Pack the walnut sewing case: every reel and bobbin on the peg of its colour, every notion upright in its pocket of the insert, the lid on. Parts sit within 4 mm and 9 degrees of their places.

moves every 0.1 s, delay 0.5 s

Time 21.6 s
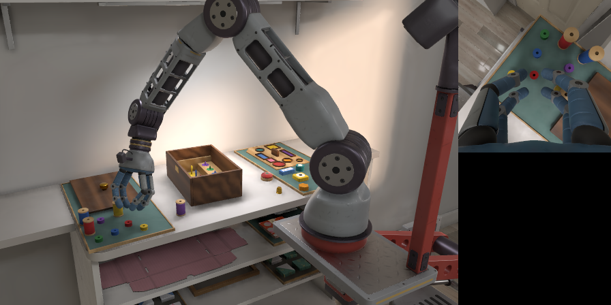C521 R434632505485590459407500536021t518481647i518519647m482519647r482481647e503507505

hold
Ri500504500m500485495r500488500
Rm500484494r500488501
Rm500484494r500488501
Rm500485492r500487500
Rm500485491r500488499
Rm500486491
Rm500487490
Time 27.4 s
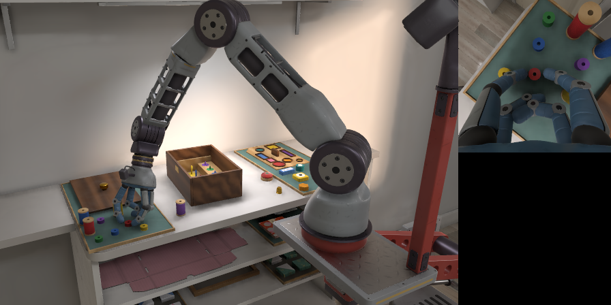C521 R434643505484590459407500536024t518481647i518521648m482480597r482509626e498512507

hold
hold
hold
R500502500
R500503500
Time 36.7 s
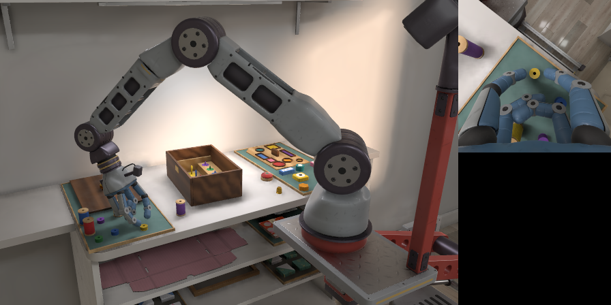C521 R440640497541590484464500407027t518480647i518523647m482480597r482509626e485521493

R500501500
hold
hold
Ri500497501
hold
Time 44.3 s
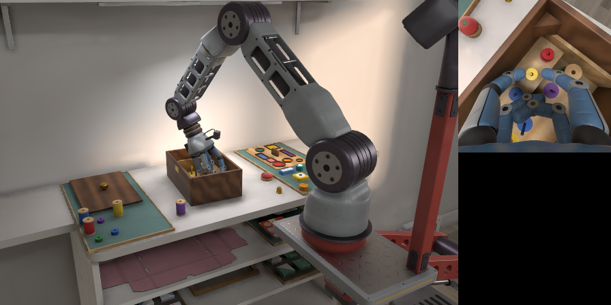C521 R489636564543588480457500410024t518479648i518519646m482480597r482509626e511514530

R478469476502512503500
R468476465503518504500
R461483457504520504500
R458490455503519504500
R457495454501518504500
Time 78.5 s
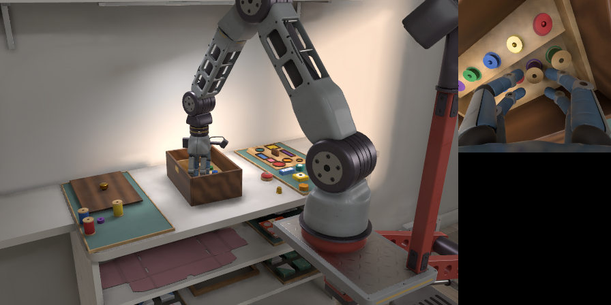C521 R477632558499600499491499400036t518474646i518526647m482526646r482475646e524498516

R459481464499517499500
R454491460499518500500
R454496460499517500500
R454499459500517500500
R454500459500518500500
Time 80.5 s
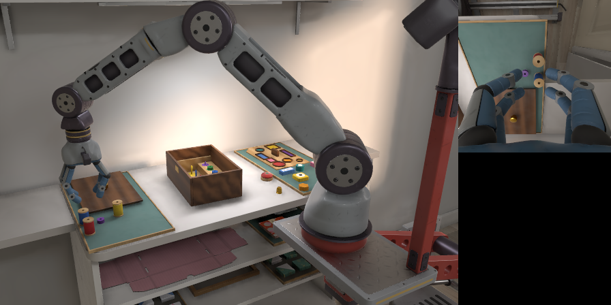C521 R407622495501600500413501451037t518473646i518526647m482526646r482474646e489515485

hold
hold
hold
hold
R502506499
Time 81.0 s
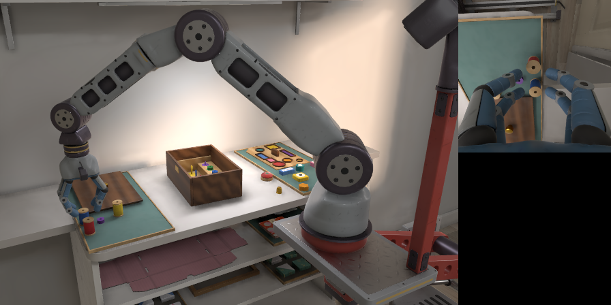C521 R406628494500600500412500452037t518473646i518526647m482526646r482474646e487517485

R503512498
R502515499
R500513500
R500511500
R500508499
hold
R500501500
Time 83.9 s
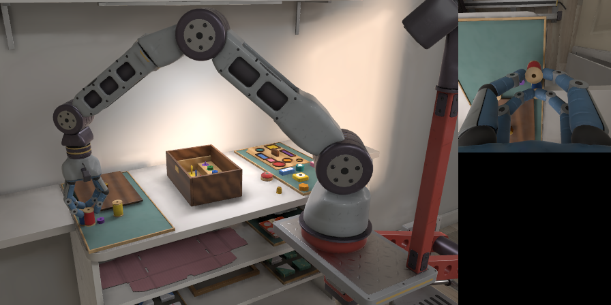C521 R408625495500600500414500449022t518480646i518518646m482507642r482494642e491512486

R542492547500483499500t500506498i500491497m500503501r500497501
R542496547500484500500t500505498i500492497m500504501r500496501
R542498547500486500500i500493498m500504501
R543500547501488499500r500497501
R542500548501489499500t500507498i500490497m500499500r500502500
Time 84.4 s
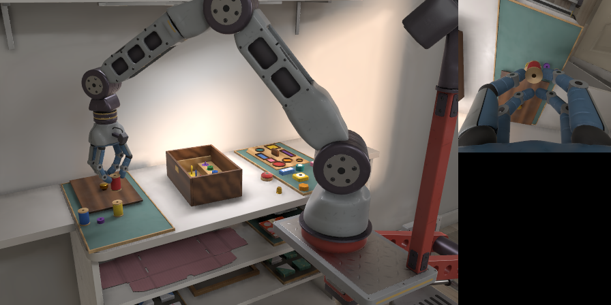C521 R425609514500600500437500422022t518480646i518519647m482509643r482492643e508500494

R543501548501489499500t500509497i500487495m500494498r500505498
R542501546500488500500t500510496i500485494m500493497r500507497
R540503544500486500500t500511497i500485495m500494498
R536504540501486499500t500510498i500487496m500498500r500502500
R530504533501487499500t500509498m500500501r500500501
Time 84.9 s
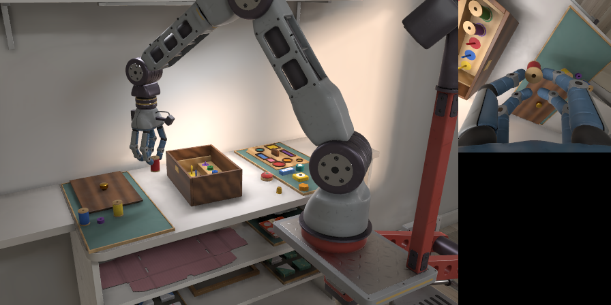C521 R447608539500600500459500409023t518480646i518519647m482513644r482487644e520495503

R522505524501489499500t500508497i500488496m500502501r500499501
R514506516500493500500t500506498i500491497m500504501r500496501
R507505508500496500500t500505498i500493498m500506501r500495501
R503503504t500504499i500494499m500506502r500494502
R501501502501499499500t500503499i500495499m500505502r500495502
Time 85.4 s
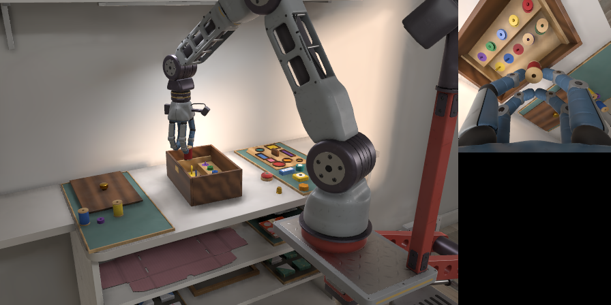C521 R467609562500600500481500402022t518481647i518519647m482507643r482493643e528494511

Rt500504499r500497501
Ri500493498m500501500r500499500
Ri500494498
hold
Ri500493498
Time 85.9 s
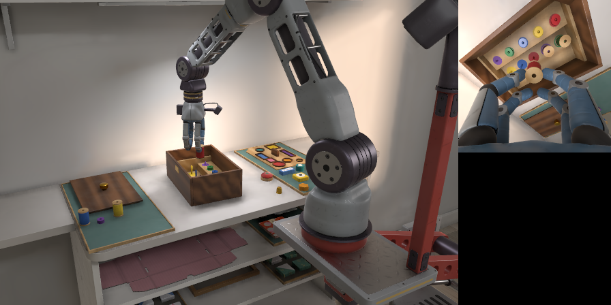C521 R473611568500600499491499400023t518480647i518519647m482513645r482487645e529495514

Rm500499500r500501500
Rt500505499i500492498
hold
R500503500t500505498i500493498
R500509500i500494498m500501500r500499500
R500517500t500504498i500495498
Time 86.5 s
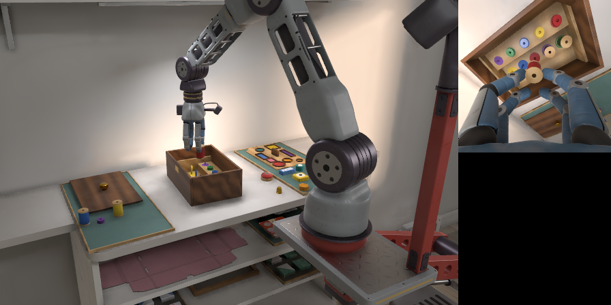C521 R473611568500600500491500400023t518480647i518519647m482515645r482486645e529495514

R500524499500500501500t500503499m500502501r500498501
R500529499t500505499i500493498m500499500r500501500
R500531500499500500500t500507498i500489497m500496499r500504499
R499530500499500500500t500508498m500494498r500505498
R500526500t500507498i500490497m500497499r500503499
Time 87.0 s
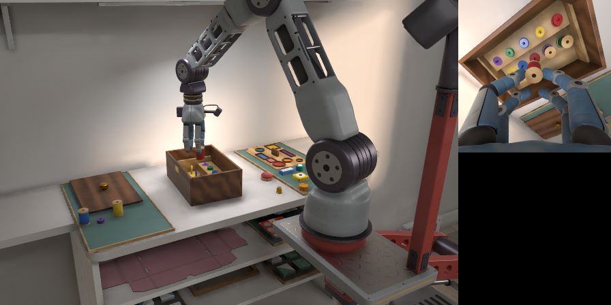C521 R473615569500600500491500400023t518480647i518519647m482515645r482486645e527496515

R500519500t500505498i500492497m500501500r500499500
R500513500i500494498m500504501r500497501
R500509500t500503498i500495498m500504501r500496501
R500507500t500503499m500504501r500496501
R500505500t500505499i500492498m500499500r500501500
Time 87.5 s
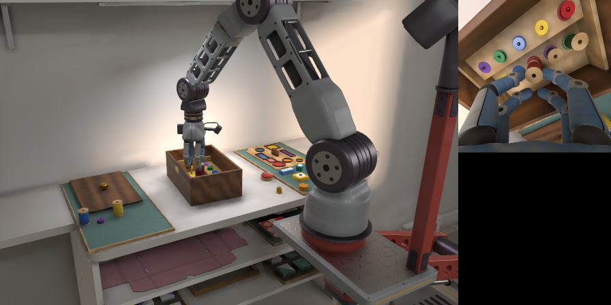C521 R472630568500600499491499400022t518480647i518519647m482511644r482489644e522501521

R500503500t500509498i500488496m500494498r500506498
Rt500512496i500484494m500490496r500510496
Rt500510496i500486495m500493497r500507497
Rt500507497i500489496m500499500r500501500
Rt500504499i500494498m500502501r500498501
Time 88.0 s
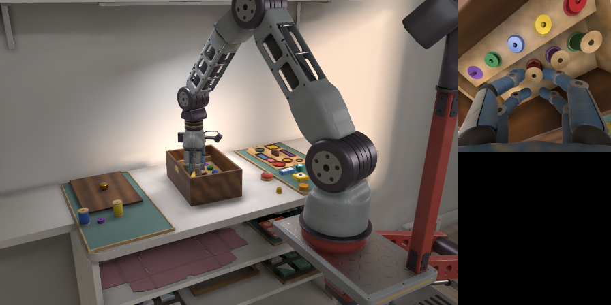C521 R473635568500600499491499400023t518480647i518519647m482514645r482486645e520503523

Rt500500501i500499500
Ri500501500m500502500r500498500
Rt500499500m500502500r500498500
Ri500501500m500502500r500498500
Rt500499499m500503500r500497500
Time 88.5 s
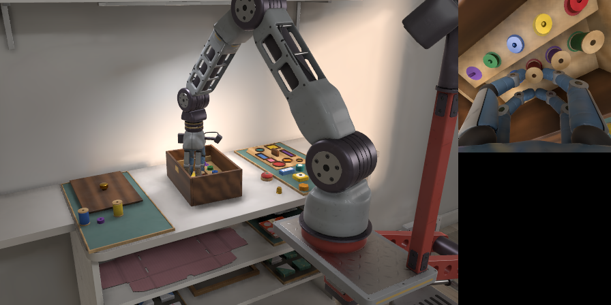C521 R473635568500600499491499400022t518480646i518519647m482508643r482492643e520503523

Rt500495500i500505500m500506501r500494501
Rm500511502r500489502
Rt500497500m500511503r500489503
Rr500491502
Rm500505502r500494502
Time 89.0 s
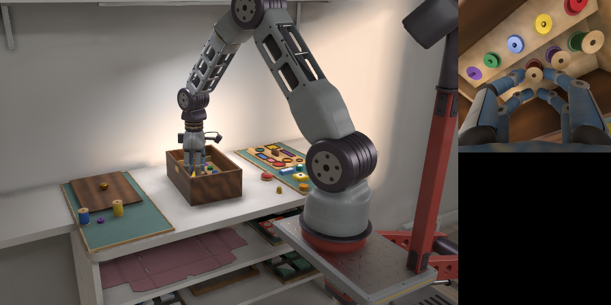C521 R473635568500600499491499400027t518478647i518521647m482512643r482489643e520503523

hold
hold
Rm500501500
hold
hold
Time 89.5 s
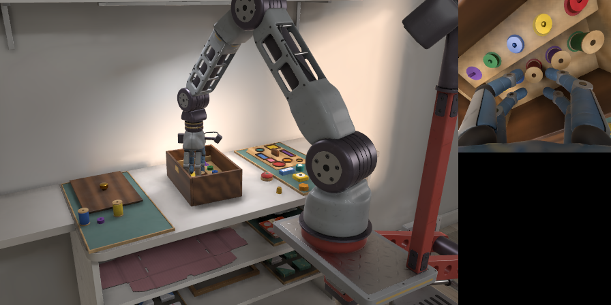C521 R473635568500600499491499400035t518475647i518525647m482523647r482476646e520503523

R500492500t500499500i500501500m500502500r500498500
R500483500
R500472500
R498465498500501500500
R491459491500509500500
R482459483500517500500
R474469475500526500500
R469481470499532500500
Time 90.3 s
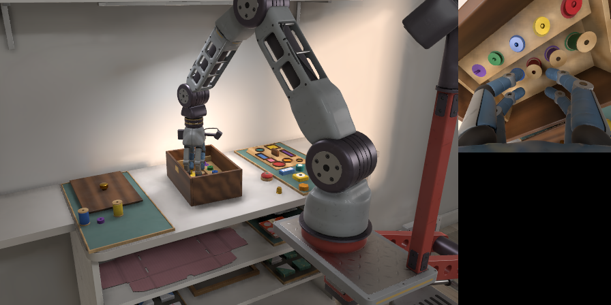C521 R473629568500600499491499400036t518474647i518526647m482526647r482474647e522501521

R464492465499535500500
R461497463500535500500
R460500462500535500500
R461500463499536500500
R461500463499536500500
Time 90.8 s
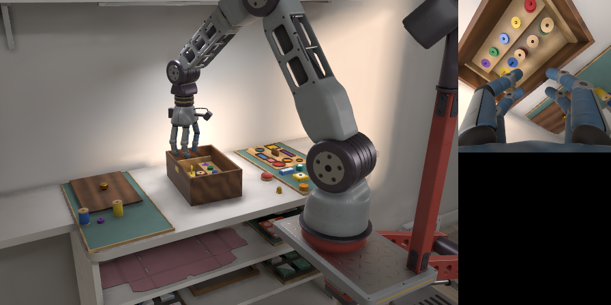C521 R463612558499600500458499409037t518474647i518526647m482526647r482474647e524495510

R461501463500536500500
R461503462500535501500
R462507464500535501500
R467515468499533501500
R474523474499530500500
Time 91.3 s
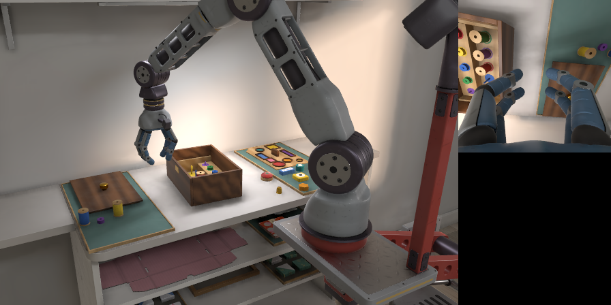C521 R443611539500600500412500452037t518474647i518526647m482526647r482474647e515498503

R483528484500520500500
R490530492500510501500
R497524497
R500516499
R500509500
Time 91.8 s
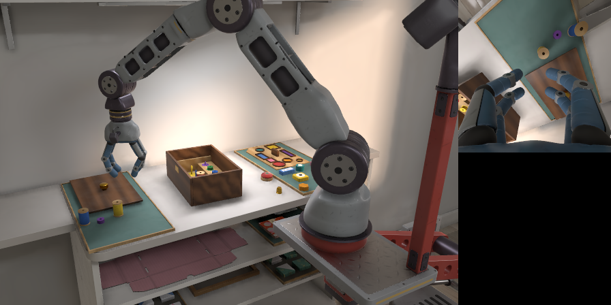C521 R425616521500600500401501510037t518474647i518526647m482526647r482474647e502504497

R500505500500500500500
hold
hold
hold
hold
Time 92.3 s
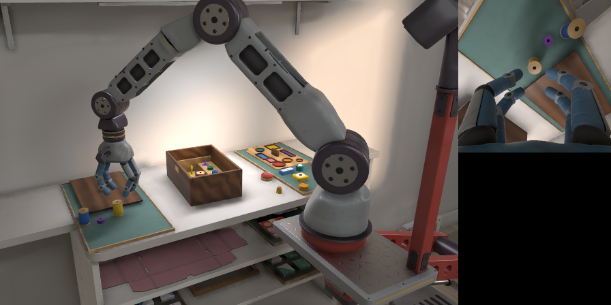C521 R423627519500600500402500519037t518474647i518526647m482526647r482474647e497509497

hold
R499507500
R499513500
R499516500
R500514500
R500511500
R500508500
R500505500
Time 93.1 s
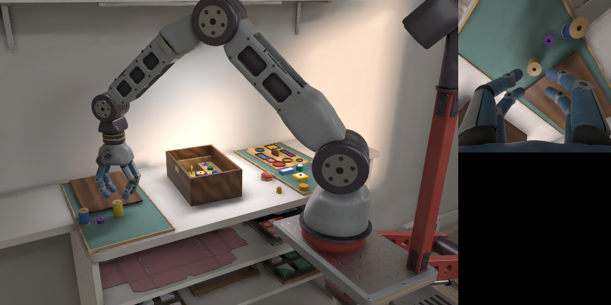C521 R423630519500600500402500519037t518474647i518526647m482526647r482474647e496511498

hold
hold
hold
Rt500504500i500495500m500496500r500504500
Rt500506500i500494500m500494500r500505500
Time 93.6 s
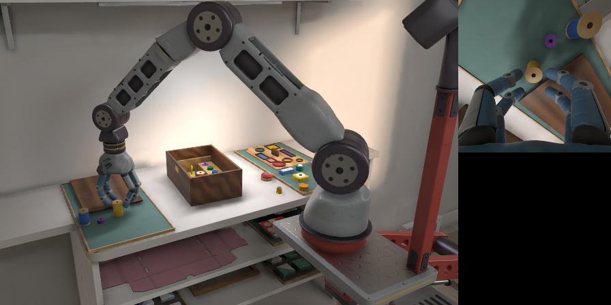C521 R423636519500600500402500519037t518474647i518526647m482526647r482474647e493513498

Ri500494500r500505500
Rt500505500i500495500m500494500r500505500
Rt500503499i500495498m500496499r500504499
Rt500507498i500489496m500490497r500510497
Rt500511495i500483493m500486494r500515494
Rt500511496i500485494
R500496500t500512496i500485495m500492497r500508497
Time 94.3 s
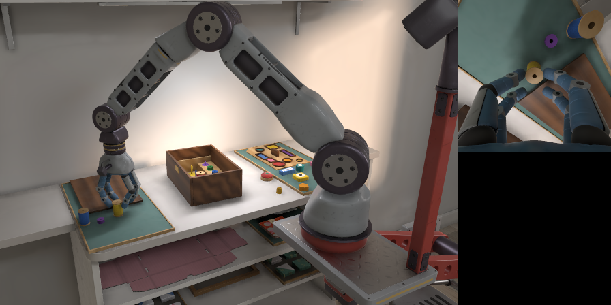C521 R423636519500600500402500519025t518479647i518521647m482521647r482479647e493513498

R500488500t500510497m500498500r500502500
R501478502500503500500t500509497i500487496m500500501r500499501
R503469504500507500500t500508497i500488496m500502501r500498501
R506465508500515500500t500507498i500490497m500503501r500497501
R508468511500524500500t500506499i500492498m500504502r500496502
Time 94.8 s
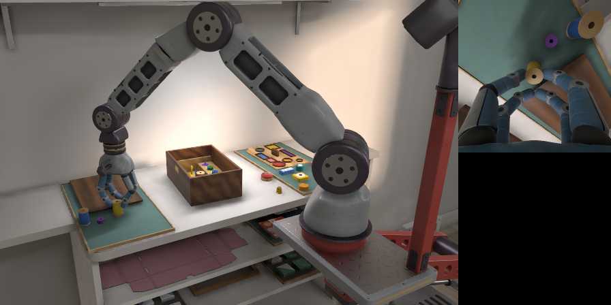C521 R423635519500600500402500519022t518481646i518519646m482507642r482493642e494513498

R510474514500531500500t500505499m500505502r500495502
R512479517500534500500i500493498
R515482519500536500500t500504498i500494499m500504501r500496501
R516485521500536500500i500495499m500504501r500496501
R518487525500535500500t500503499i500496499
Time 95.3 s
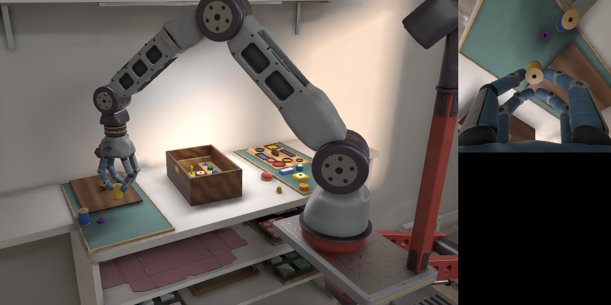C521 R425620522500600500408500539023t518480647i518519646m482509643r482490643e501506498

R520490528500535499500t500504499i500493498m500501500r500499500
R523491530500535500500t500507498i500489497m500495499r500505499
R524493533500535500500t500508497i500488496m500494498r500506498
R527495536500535500500m500494498r500506498
R529499539500535500500t500507498i500490497m500498499r500502499
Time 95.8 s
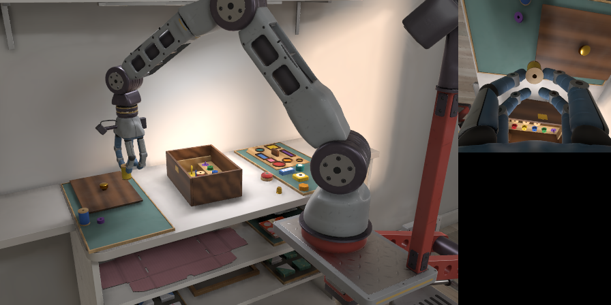C521 R432611533500600500449500586023t518481646i518520647m482515645r482485645e508501501

R532499542500534500500i500491498m500501501r500498501
R534500546500533500500t500505499i500492498m500503501r500497501
R534501547500533499500i500493498m500504501r500496501
R533502545501534499500t500504499i500494498m500504501r500496501
R529502539501534500500t500503499i500495498m500504501r500496501
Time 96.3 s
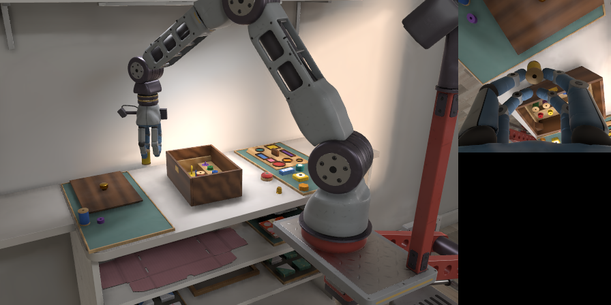C521 R445608550500600500510500600022t518481646i518519647m482510644r482490643e516499508

R524502532501532500500i500496499r500497501
R519504526500529500500i500495499
R515505521500524500500t500505498i500493498m500499500r500501500
R511504515500518500500t500506498i500491497m500497499r500503499
R507504509501512499500
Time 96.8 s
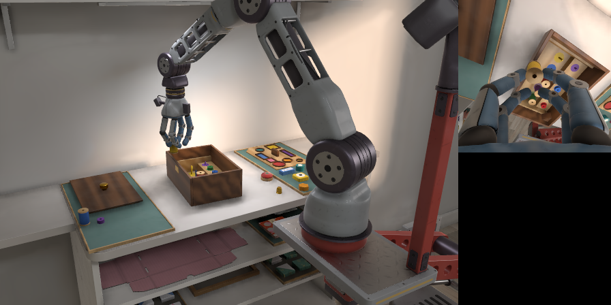C521 R462609574500600500565500576023t518480647i518520647m482514645r482485645e523499518

R504504505501507499500r500503499
R502503503500503500500r500501500
hold
hold
Rt500505499i500493498m500500501
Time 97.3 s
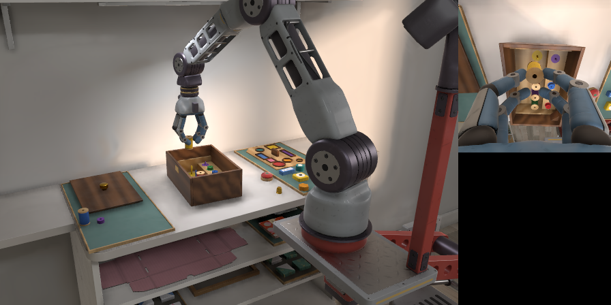C521 R469611584500600500589500545023t518481647i518520647m482513645r482486645e525501523

Rm500501501
Rr500499500
Rt500504498i500494498m500502500r500498500
Rt500503499i500495499m500502500r500497501
Ri500496499m500503500r500497501
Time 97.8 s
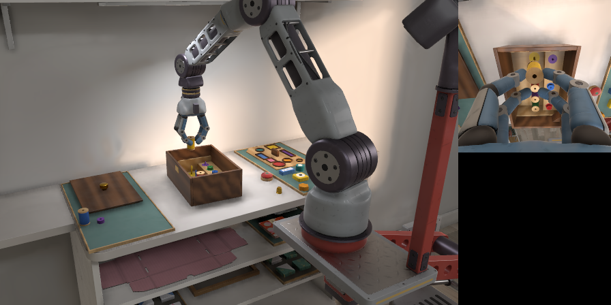C521 R469612584500600500591500542023t518481647i518520647m482513645r482487645e525501524

Rt500504499i500494499m500501500r500499501
R500503500t500506498i500492497m500498499r500503499
R500509500500501500500i500491497m500497499
R500517500
R500524500i500492498r500501500
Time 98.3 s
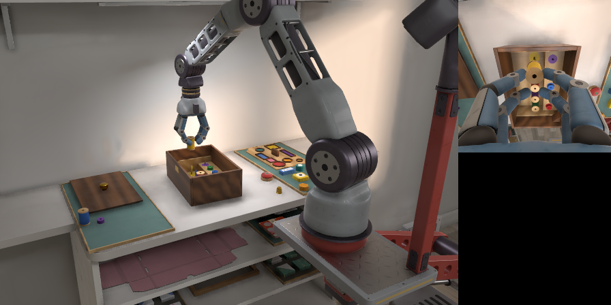C521 R469612584500600500591500542024t518480647i518520647m482515645r482484645e525501524

R500530500500500499500
R499532500
R499531500i500493498r500499500
R500525500t500505499m500501501
R500519501t500504499i500494498
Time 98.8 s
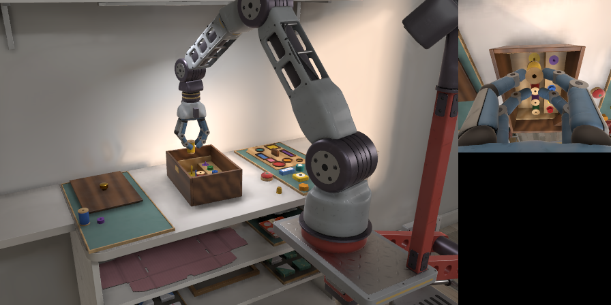C521 R469618584500600500591500542023t518480647i518519647m482513645r482487645e523503526

R500513500r500499501
R500510500m500501500
R500508500t500504499i500495499r500498501
R500506500t500503499i500496499m500502500r500498500
Rm500502501r500498500
